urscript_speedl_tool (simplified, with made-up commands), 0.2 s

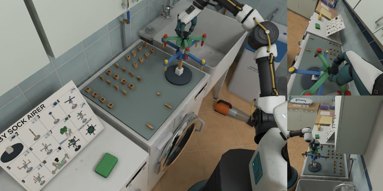R 205 737 963, 0 100 0, -91 0 -42, 28, tips 14 25 124, 24 67 125, 6 68 125, -10 40 66, -21 39 59. Base. Camera 1901, 0 79 62, 100 0 0

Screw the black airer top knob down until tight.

speedl(in_tool([0.000, -0.005, 0.002, 0.00, 0.01, 0.99]), a=5)
rq_move(224)
set_thumb([0.004, 0.031, -0.010])
set_index([0.000, -0.015, -0.005])
set_middle([0.000, -0.014, -0.004])
set_ring([0.000, 0.000, -0.005])
set_little([0.005, 0.000, -0.005])
set_base([0.000, 0.000, 0.00])
